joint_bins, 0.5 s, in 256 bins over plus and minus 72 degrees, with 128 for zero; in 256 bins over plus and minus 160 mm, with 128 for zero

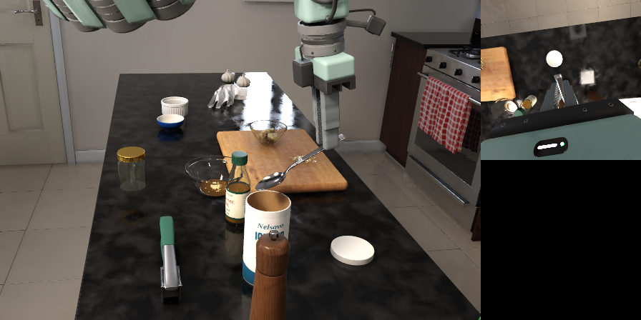R joints -1 10 31 22 63 -36 -7, 628 -201 1164, 17 2 -99, 11 -99 0, 14. Torso joints 594. Base. Camera 344 -897 1454, 18 89 -41, 98 -18 4

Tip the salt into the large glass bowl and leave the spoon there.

153 122 130 137 145 138 137 0 128 128 128 128
